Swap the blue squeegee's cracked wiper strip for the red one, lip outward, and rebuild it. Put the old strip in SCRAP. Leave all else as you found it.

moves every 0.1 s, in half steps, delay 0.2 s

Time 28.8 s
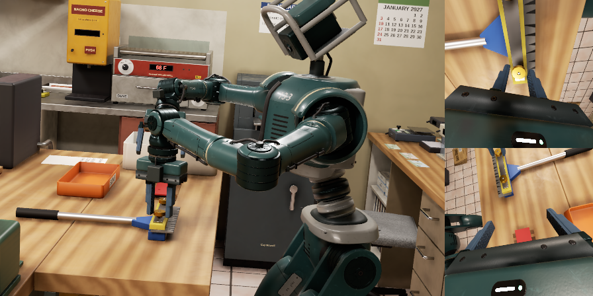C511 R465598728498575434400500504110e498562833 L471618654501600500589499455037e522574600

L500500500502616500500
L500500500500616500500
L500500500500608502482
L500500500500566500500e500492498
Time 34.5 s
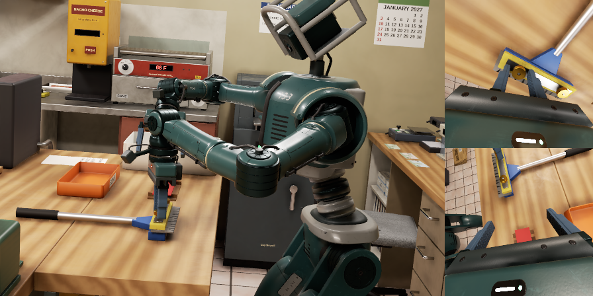C511 R465598728498575434400500504110e498562833 L472618654501600500485500599037e522577601

L500500500500616500500
L500500500502616500500
L500500500502614500500
L500500500502614500500
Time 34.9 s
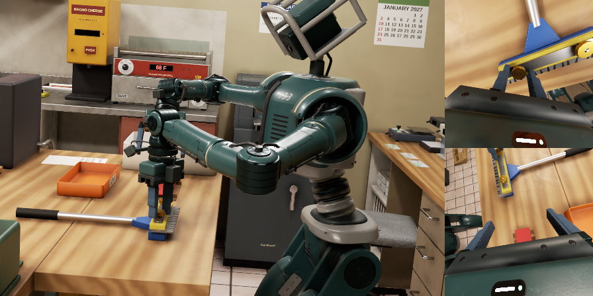C511 R465598728498575434400500504110e498562833 L472618654501600500567499574037e522576601

L500500500502616500500
L500500500500614502500e501488496
L500500500500616502500
L500500500500614500500
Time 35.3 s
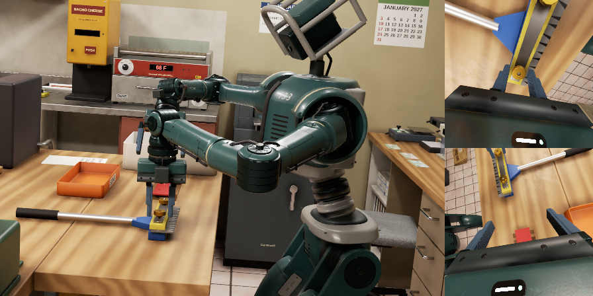C511 R465598728498575434400500504110e498562833 L472618654501600501600499497037e523575600

L498500500502616500500
L500500500502616500500
L500500500500614500500
L500500500500616500500
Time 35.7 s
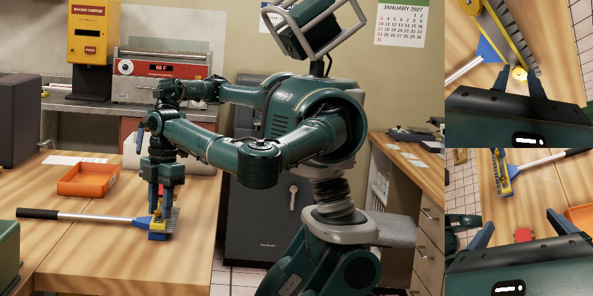C511 R465598728498575434400500504110e498562833 L471618654500600501562501422037e523573600

L500502500500616500500
L500502500500590500482
L500500500500542500500
hold
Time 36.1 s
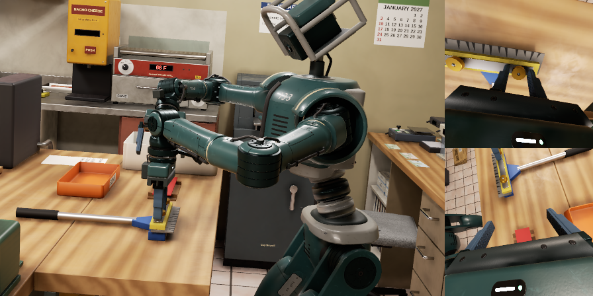C511 R465598728498575434400500504110e498562833 L472619654500600500482501402037e523572600

hold
L500500500500474500500
L500500500500428500500
L500500500498394500490
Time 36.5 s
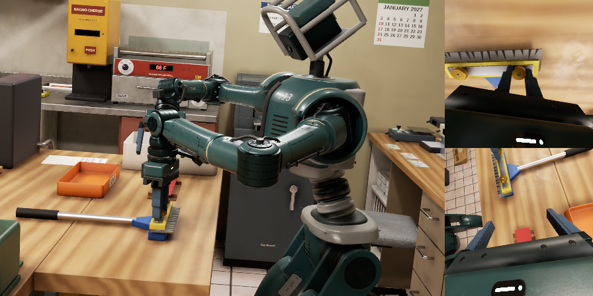C511 R465598728498575434400500504110e498562833 L471619654500600501474501403027e523572600

L500500500498386500500e500500500
L500500500500386500500
L500498500498386500500
L500498500498386498500
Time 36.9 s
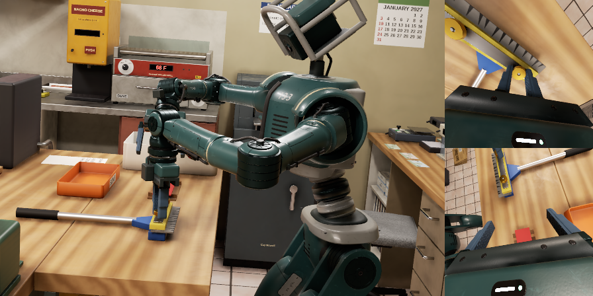C511 R465598728498575434400500504110e498562833 L471619654500600501549500413026e523573600

L500500500500384498500
L500498500500386500500
L500498500498386500500
L500498500498384498500
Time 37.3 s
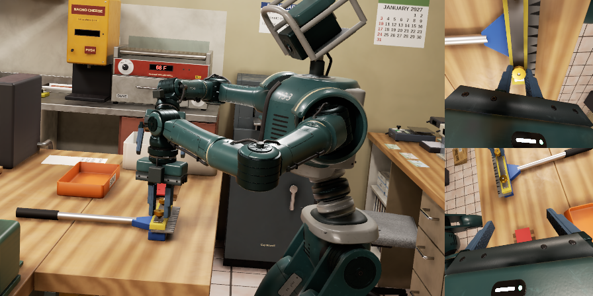C511 R465598728498575434400500504110e498562833 L472619654500600501598500482026e523574600

L500498500500384498500
L500498500500384500500e500498500
L500498500500384500500
L500498500500384500500
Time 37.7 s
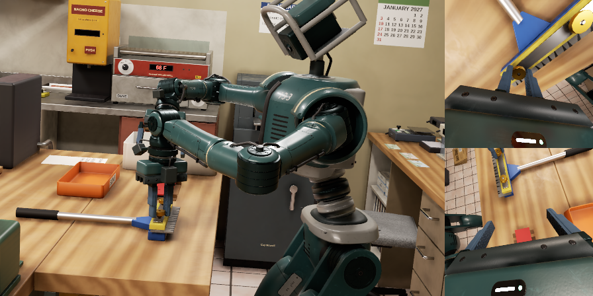C511 R465598728498575434400500504110e498562833 L471619654500600500578500563026e523576600

L500498500500384498500
L500498500500384498500
L500498500498386500500
L500498500498384500500
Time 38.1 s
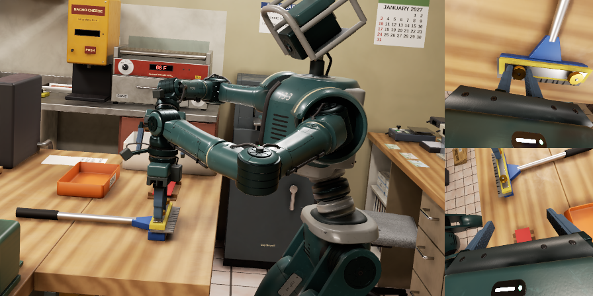C511 R465598728498575434400500504110e498562833 L471618654500600501501499600026e523576600

L500500500500386500500
L500498500498384498500
L500498500498386498500
L502498500498386500500
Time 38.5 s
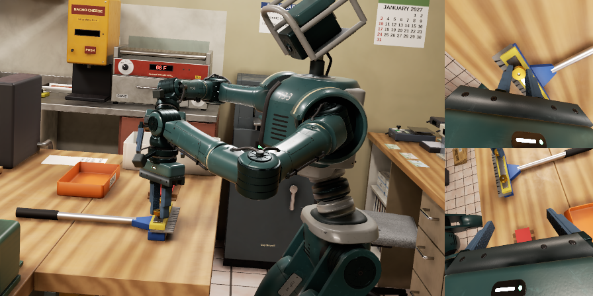C511 R465598728498575434400500504110e498562833 L471618654500600501424499565026e523578601

L502498500500386500500e500502500
L500494500500410500500
L500488500500458500500
L500482502
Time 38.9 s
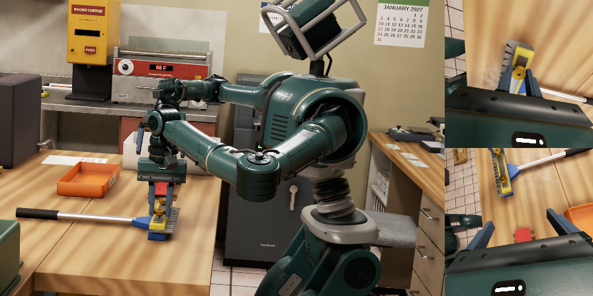C511 R465599728498575434400500504110e498562833 L472618654500600500401500487026e523580601

L500478500e494482501
L500482500e496480497
L500490500
L500498500500500498500
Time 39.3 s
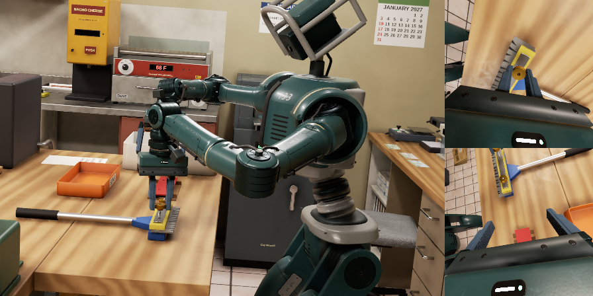C511 R465598728498575434400500504110e498562833 L471614654500600500403500476026e522578601

hold
L500500500
hold
hold
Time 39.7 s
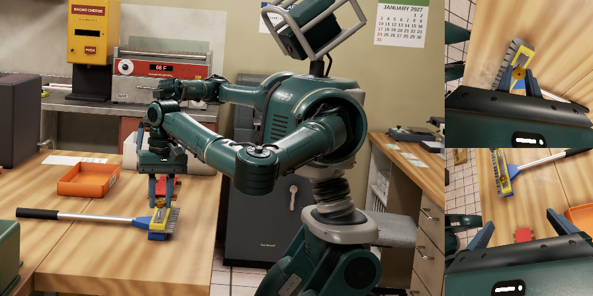C511 R465598728498575434400500504110e498562833 L471613654501600500403501476026e522576601

L495498497500512500500
L487498495500528500500
L475496493500552502500e492474500
L464494488500574502500
L456492487500590500500
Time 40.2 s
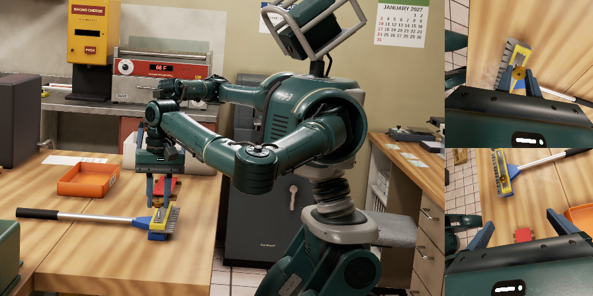C511 R465598728498575434400500504110e498562833 L469613653501600500400501492026e521576602

L454494486500600500500
L458502487500604502500
L466510489502606502500
L475524491500606500500
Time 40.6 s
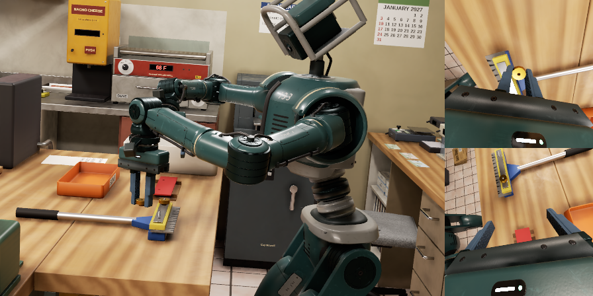C511 R465599728498575434400500504110e498562833 L460612650500600500418500557026e517572604

L483536494500604500500
L490546498500602502500
L496550499500598502500
L500546498500578500500
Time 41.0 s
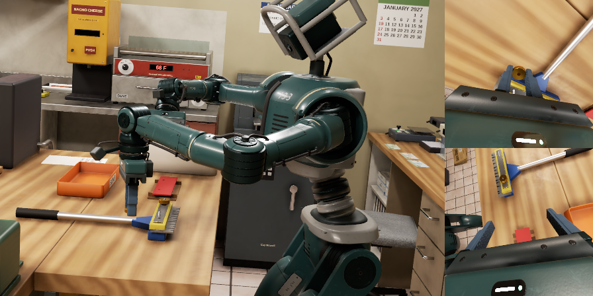C511 R465598728498575434400500504110e498562833 L455618649500600500484500599026e515572606

L500538500500554500500
L500530500500532500500
L500522500500512500518
L500512500
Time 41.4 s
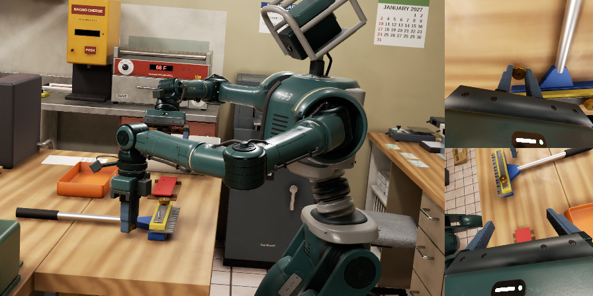C511 R465598728498575434400500504110e498562833 L455628648500600499535501594026e516576606

hold
hold
hold
hold
